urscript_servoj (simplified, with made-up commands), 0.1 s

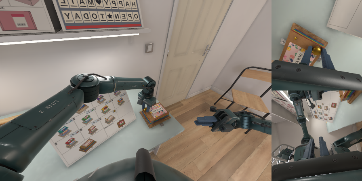R joints 79 75 -115 92 3 81 -36, 360 -260 196, -11 99 2, 1 2 -100, 16. L joints 85 -2 -107 57 -84 74 -164, 521 -34 68, -2 1 -100, 68 73 -1, 29. Torso joints 437. Base. Head 4 39. Camera 115 6 556, 78 5 -63, 7 -100 0
right: servoj([1.3857, 1.3167, -2.0038, 1.5979, 0.0604, 1.4099, -0.6331])
right: rq_move(218)
left: servoj([1.4878, -0.0354, -1.8654, 0.9884, -1.4676, 1.3002, -2.8682])
left: rq_move(188)
set_torso([0.437])
set_base([0.000, 0.000, 0.0000])
set_head([0.0678, 0.6809])

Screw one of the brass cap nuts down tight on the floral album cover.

left: servoj([1.4878, -0.0352, -1.8655, 0.9883, -1.4669, 1.3001, -2.8494])
left: rq_move(165)
set_base([0.000, 0.000, 0.0001])
set_head([0.0678, 0.6783])
